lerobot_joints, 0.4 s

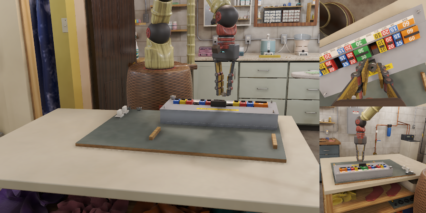R joints -17 22 28 82 -1 48 -121, 623 178 140, -1 -1 -100, 67 74 -1, 22. Torso joints 277. Camera 1852 -234 410, -96 12 -25, 13 99 -3
{"j1.pos": -16.8, "j2.pos": 21.8, "j3.pos": 28.1, "j4.pos": 82.2, "j5.pos": -0.7, "j6.pos": 48.1, "j7.pos": -120.5, "grip.pos": 17, "t1.pos": 277.1}

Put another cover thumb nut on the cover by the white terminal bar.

{"j1.pos": -21.7, "j2.pos": 35.8, "j3.pos": 21.7, "j4.pos": 66.0, "j5.pos": -0.2, "j6.pos": 56.4, "j7.pos": -155.4, "grip.pos": 13, "t1.pos": 277.1}
